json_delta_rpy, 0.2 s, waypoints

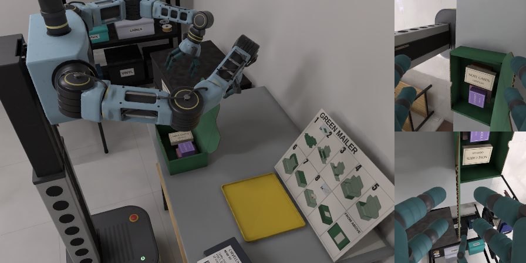R 528 -68 1099, -23 38 -90, -97 0 24, 26, tips 19 -21 131, 19 21 131, -19 21 131, -19 -21 131. L 454 176 1061, -45 0 -89, 89 1 -45, 95, tips 18 56 131, 19 -56 131, -19 -56 131, -19 56 131. Base. Camera 145 -1023 1815, 22 72 -66, 95 -31 -2

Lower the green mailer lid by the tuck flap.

{"right": {"position": {"x": -3.9, "y": 4.4, "z": -12.6}, "rotation": {"roll": 0.0, "pitch": 0.3, "yaw": -0.3}, "grip": 0.16, "thumb": {"thumb_x": 0.0, "thumb_y": 5.0, "thumb_z": -1.5}, "index": {"index_x": 0.0, "index_y": -7.5, "index_z": -2.0}, "middle": {"middle_x": 0.0, "middle_y": -6.5, "middle_z": -1.5}, "ring": {"ring_x": 0.0, "ring_y": 7.5, "ring_z": -2.0}}, "left": {"position": {"x": -0.2, "y": 0.2, "z": 0.2}, "grip": 0.86, "thumb": {"thumb_x": 0.0, "thumb_y": 0.1, "thumb_z": 0.0}, "index": {"index_x": 0.0, "index_y": -0.5, "index_z": -0.1}, "middle": {"middle_x": 0.0, "middle_y": -0.5, "middle_z": -0.1}, "ring": {"ring_x": 0.0, "ring_y": 0.0, "ring_z": -0.1}}, "base": {"forward": 0.0, "left": -0.1, "turn_left": 0.0}}
